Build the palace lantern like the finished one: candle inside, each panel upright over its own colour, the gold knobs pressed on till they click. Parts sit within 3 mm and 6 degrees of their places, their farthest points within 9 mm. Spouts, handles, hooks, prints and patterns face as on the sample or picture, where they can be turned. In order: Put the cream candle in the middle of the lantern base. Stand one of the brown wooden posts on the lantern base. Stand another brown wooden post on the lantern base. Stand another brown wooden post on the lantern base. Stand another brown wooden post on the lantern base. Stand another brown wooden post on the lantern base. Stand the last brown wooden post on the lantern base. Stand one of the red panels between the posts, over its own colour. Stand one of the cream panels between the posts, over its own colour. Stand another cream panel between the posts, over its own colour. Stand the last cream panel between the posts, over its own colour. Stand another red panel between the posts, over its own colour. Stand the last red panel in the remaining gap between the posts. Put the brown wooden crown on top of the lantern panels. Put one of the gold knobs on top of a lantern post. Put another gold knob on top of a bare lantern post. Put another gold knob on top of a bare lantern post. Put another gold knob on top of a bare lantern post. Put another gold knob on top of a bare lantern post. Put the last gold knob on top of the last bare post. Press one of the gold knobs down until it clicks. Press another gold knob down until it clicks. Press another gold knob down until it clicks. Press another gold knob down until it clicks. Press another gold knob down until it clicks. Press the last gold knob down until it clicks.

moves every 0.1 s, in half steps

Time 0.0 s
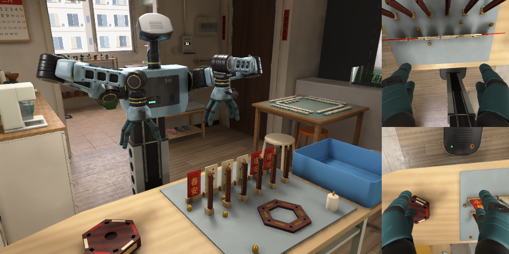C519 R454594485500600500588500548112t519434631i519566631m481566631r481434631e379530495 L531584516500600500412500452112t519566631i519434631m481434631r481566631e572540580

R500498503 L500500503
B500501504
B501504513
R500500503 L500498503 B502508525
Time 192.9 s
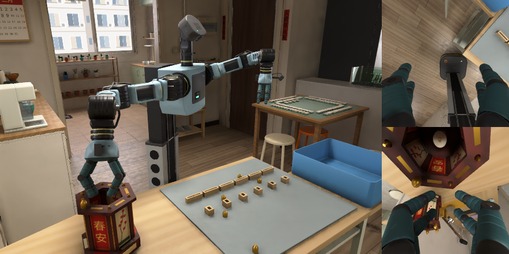C519 R445599405503591459600501508032t519476631i519524631m481523631r481476631e431557503 L596584604500600500463500407112t519566631i519434631m481434631r481566631e586541679

R651534510494472498500m500501500
R653538508493470496500
R651540510493468496500
R650540511491466495500
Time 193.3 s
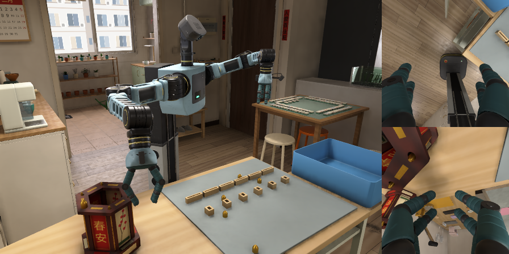C519 R472606406511589457597501526032t519476631i519524631m481524631r481476631e434558500 L596584604500600500463500407112t519566631i519434631m481434631r481566631e586542679

R650540511491466495500e537508471
R650540511491466495500e544510466 Le498494499
R651540510491466495500e555508463
R653538508491466495500e563504462
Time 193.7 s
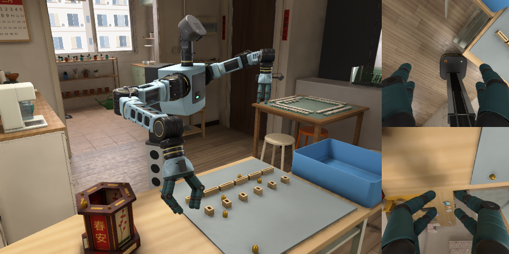C519 R499614407522587456589500545032t519476631i519524631m481524631r481476631e441560495 L596584604500600500463500407112t519566631i519434631m481434631r481566631e586541679

R651540510491468495500
R651540510492468494500
R651540510492470494500
R648542510492472494500
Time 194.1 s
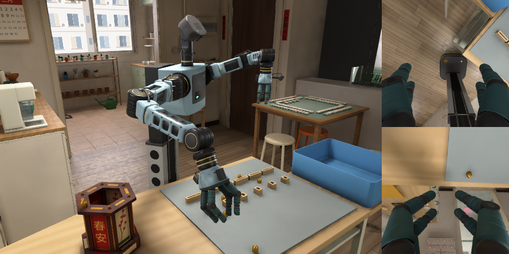C519 R527621408533584457579500561032t519476631i519524631m481524631r481476631e455560488 L596584604500600500463500407112t519566631i519434631m481434631r481566631e586541679

R638556510494476495500
R624572508494480495500
R587582505
R549580504497494497500
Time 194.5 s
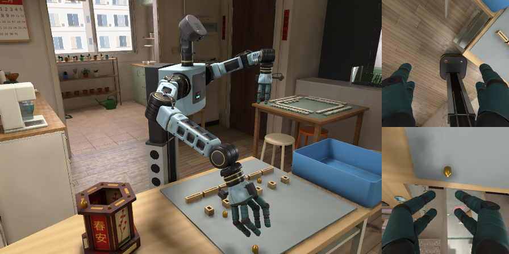C519 R547634409539582459572500569032t519476631i519524631m481524631r481476631e472563484 L596584604500600500463500407112t519566631i519434631m481434631r481566631e586541680

R519554503
R503526503
hold
hold
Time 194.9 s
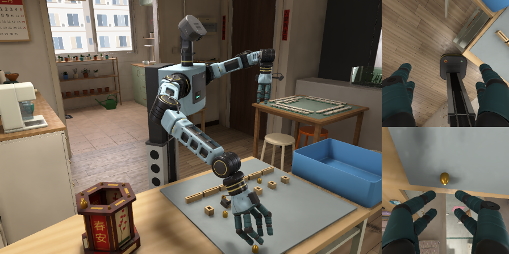C519 R548640409540582459572500569032t519476631i519524631m481524631r481476631e477566484 L596584604500600500463500407112t519566631i519434631m481434631r481566631e586541680

hold
R499518502
R497538503
R496544502499498502500
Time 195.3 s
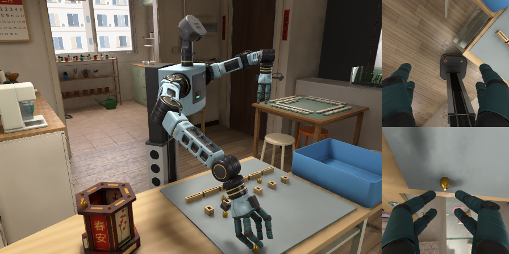C519 R548644409540582459572500570032t519476631i519524631m481524631r481476631e478567484 L596584604500600500463500407112t519566631i519434631m481434631r481566631e586541680

R497538503
R497522503
hold
hold
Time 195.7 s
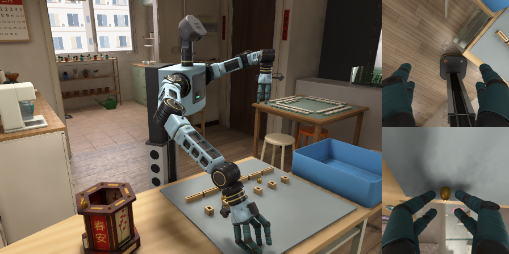C519 R548648409540582459571501570032t519476631i519524631m481524631r481476631e480569484 L596584604500600500463500407112t519566631i519434631m481434631r481566631e586541680

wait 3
R500498503t500511500i500489500m500489500r500511500
R500500503t500502499i500496499m500496499r500504499
Rt500505499i500491498m500491498r500509498
Rt500504500i500495500m500495500r500504500
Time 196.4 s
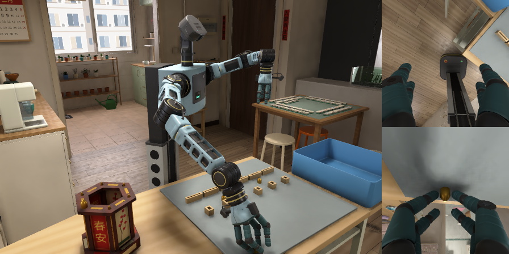C519 R548648409540582459571501570021t519481630i519518630m481518630r481482630e481570484 L596584604500600500463500407112t519566631i519434631m481434631r481566631e586541679

Rt500503501i500497501m500497501r500503501
Rt500503501i500498501m500498501r500502501
Rt500499500i500500501m500501500r500499500
Rt500503499i500495498m500495498r500504498
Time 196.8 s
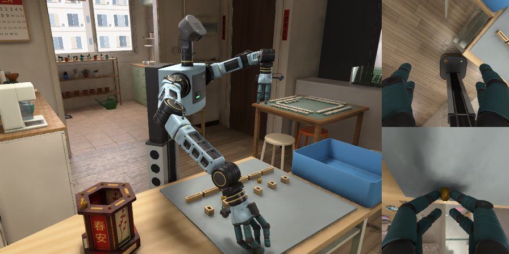C519 R548648409540582459571501570015t519484631i519515631m481515631r481485631e481570484 L596584604500600500463500407112t519566631i519434631m481434631r481566631e586541679

Rt500505498i500491496m500492497r500508497
R497492503
R492468504t500506498i500491497m500494498r500507498
R480440502m500496499
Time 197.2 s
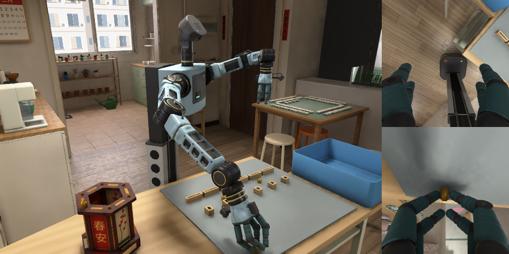C519 R548647409540582459571501570013t519485630i519513630m481508628r481492628e480569484 L596584604500600500463500407112t519566631i519434631m481434631r481566631e586541679

R448416500t500506498
R412406499
R379414497
R359428496
